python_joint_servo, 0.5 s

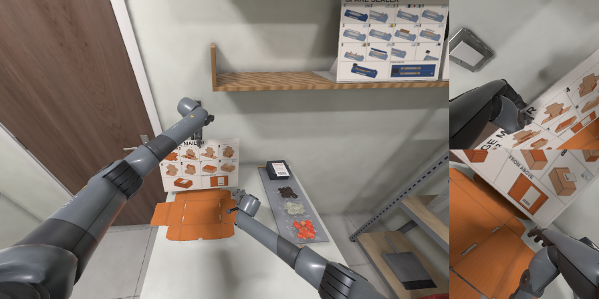R joints 32 13 -59 61 5 -43 54, 603 1 823, 0 0 -100, 97 25 0, 96, tips 17 -35 108, 32 128 108, 6 129 109, -20 129 105. L joints 62 33 -40 60 43 -80 40, 751 231 1129, -20 -2 -98, -96 -21 20, 0, tips 17 -38 123, 24 -51 125, 6 -52 124, -13 -51 121. Torso joints 819. Base. Head 8 38. Camera 135 11 1586, 78 11 -62, 14 -99 0
right.servo_j([0.563, 0.220, -1.038, 1.072, 0.096, -0.750, 0.937])
right.gripper.move(0.096)
right.move_thumb(0.017, -0.035, 0.108)
right.move_index(0.032, 0.128, 0.108)
right.move_middle(0.006, 0.129, 0.109)
right.move_ring(-0.020, 0.129, 0.105)
left.servo_j([1.088, 0.584, -0.705, 1.039, 0.758, -1.395, 0.693])
left.gripper.move(0.000)
left.move_thumb(0.017, -0.038, 0.123)
left.move_index(0.024, -0.051, 0.125)
left.move_middle(0.006, -0.052, 0.124)
left.move_ring(-0.013, -0.051, 0.121)
torso.move(0.819)
base.move(0.000, 0.000, 0.000)
head.move(0.140, 0.664)

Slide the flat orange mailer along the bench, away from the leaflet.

right.servo_j([0.563, 0.198, -1.044, 1.012, 0.080, -0.707, 0.948])
right.move_thumb(0.017, -0.031, 0.110)
right.move_index(0.032, 0.124, 0.111)
right.move_middle(0.006, 0.126, 0.111)
right.move_ring(-0.020, 0.126, 0.108)
left.servo_j([1.089, 0.585, -0.704, 1.040, 0.758, -1.398, 0.693])
left.move_thumb(0.022, -0.071, 0.106)
left.move_index(0.022, -0.030, 0.115)
left.move_middle(0.006, -0.046, 0.121)
left.move_ring(-0.013, -0.047, 0.120)
